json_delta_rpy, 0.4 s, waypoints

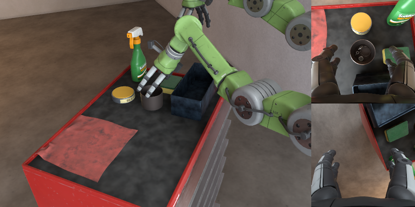R 623 -452 1154, 0 0 -100, 42 91 0, 126, tips 18 -74 147, 18 74 147, -18 74 147, -18 -74 147. L 660 -145 1061, 51 -6 -86, -10 -99 0, 124, tips 18 70 146, 18 -70 147, -18 -70 147, -18 70 146. Camera 257 683 1606, 36 -74 -57, -91 -41 -4

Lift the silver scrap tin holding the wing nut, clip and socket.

{"right": {"position": {"x": 0.0, "y": 0.3, "z": 0.6}}, "left": {"position": {"x": 0.8, "y": -0.1, "z": -5.3}, "grip": 0.89, "thumb": {"thumb_x": 0.0, "thumb_y": -8.0, "thumb_z": 0.0}, "index": {"index_x": 0.0, "index_y": 8.0, "index_z": 0.0}, "middle": {"middle_x": 0.0, "middle_y": 8.0, "middle_z": 0.0}, "ring": {"ring_x": 0.0, "ring_y": -8.0, "ring_z": 0.0}}}
